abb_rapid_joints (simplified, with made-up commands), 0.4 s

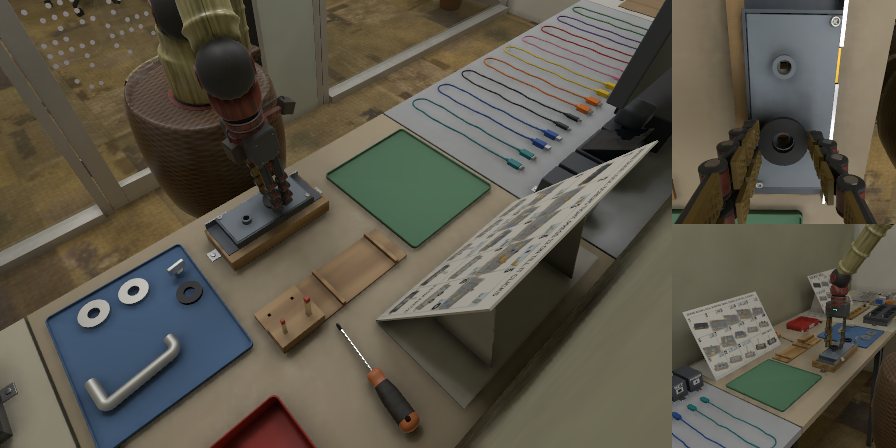R joints 28 -19 59 100 10 42 63, 389 -155 904, 2 12 -99, -99 16 0, 44. Torso joints 185. Base. Camera 826 -517 1479, -39 50 -77, 80 60 -1
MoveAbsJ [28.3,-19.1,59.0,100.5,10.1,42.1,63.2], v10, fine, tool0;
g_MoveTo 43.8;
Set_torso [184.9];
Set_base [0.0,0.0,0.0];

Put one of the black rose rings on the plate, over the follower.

MoveAbsJ [27.2,-19.2,59.2,100.9,8.9,41.2,65.2], v20, fine, tool0;
g_MoveTo 34.4;
Set_base [-0.1,0.0,0.0];
